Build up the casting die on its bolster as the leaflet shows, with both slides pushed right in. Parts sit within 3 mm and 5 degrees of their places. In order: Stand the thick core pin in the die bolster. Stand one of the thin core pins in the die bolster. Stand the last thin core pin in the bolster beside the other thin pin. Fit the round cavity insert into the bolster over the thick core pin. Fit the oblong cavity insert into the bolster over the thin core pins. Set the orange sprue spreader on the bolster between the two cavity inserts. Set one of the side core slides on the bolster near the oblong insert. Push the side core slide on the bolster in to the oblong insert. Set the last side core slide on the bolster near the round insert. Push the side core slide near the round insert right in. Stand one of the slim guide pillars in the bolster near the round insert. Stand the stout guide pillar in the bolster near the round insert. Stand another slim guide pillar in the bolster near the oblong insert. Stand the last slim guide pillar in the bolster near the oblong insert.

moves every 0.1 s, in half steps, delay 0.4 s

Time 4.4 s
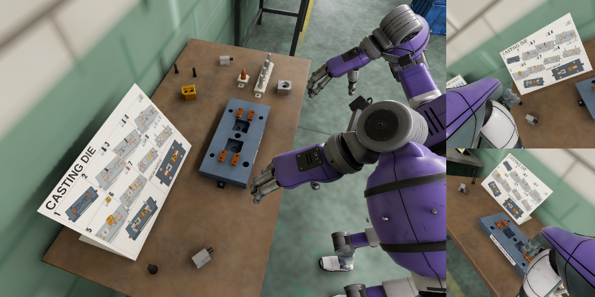C556 R579638393500600500400500497096t515488623i521606624m504606625r487607622e648640427 L530620308500600500600500503096t515512623i521394624m504394625r487393622e573594238

hold
Lm500502500
Li498500500m500519499r500511501
Li496500500m500544485r500542494
Li495500500m501555462r502563467
Lm502540456r503550448
Li498500500r503523456
Lm501504488r501504479
Lm501501494r500500492
Lm500500495
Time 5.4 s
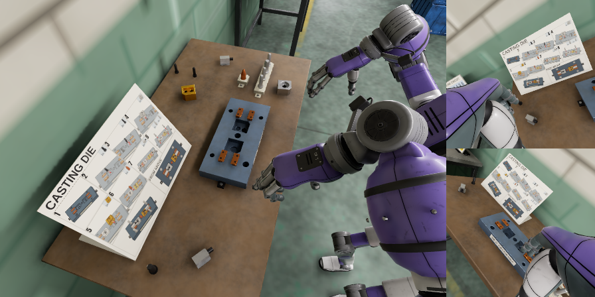C556 R579638393500600500400500497096t515488623i521606624m504606625r487607622e648640427 L530620308500600500600500503073t515512623i516395624m505452590r489457590e573594238

Rm500498500
Ri498500500m500481499r500489501
Ri496500500m500456485r500458494
Ri495500500m502445462r502437467
Rm502459456r503450448
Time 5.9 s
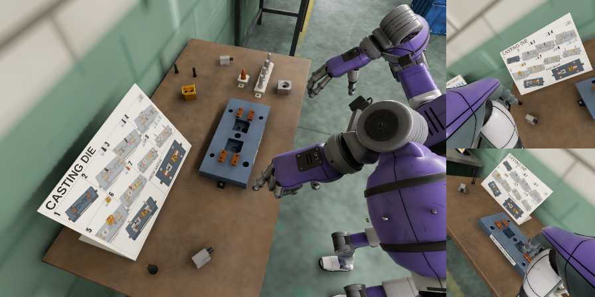C556 R579638393500600500400500497096t515488623i521606624m504606625r487607622e648640427 L530620308500600500600500503072t515512623i515394624m506456574r490460567e573594238

Ri498500500m502483469r502478458
Rr501496480
Rm500499494r500499493
Rm500500496r500500495
Rr500501496
